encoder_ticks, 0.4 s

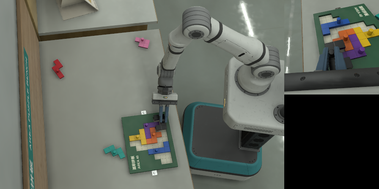R joints -4 50 126 85 56 5, 433 212 56, -10 82 -57, 99 12 0, 11. Torso joints 588. Base. Camera 540 852 1676, 0 -42 -91, -99 -13 6
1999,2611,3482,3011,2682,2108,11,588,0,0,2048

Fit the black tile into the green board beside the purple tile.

1999,2631,3474,3020,2681,2093,7,588,0,0,2048
